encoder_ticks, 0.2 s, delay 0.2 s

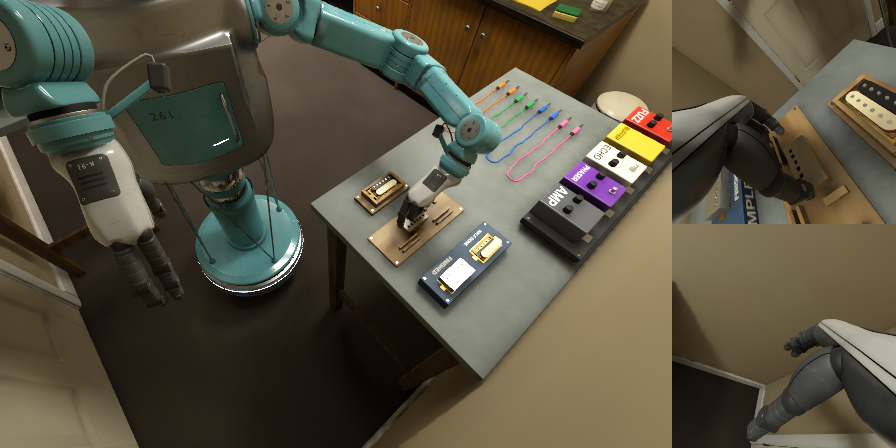R joints 116 16 -77 89 70 -96 69, 552 -32 349, 0 0 -100, 100 0 0, 96, tips 15 -12 123, 21 106 124, 4 106 125. L joints 37 65 -24 80 103 -80 -73, 463 426 54, 0 -1 -100, -32 95 0, 51, tips 15 -2 124, 15 -92 125, 6 -43 74. Torso joints 264. Base. Camera 795 92 700, -49 20 -85, 37 93 1
3367,2232,1172,3059,2846,952,2837,96,15,-12,123,21,106,124,4,106,125,2468,2788,1771,2961,3219,1143,1217,51,15,-2,124,15,-92,125,6,-43,74,264,0,0,2048

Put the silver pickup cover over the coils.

3367,2232,1172,3059,2847,952,2837,96,15,-12,123,21,106,124,4,106,125,2458,2767,1764,2928,3206,1157,1184,52,15,-1,124,15,-93,125,6,-43,74,264,0,0,2048
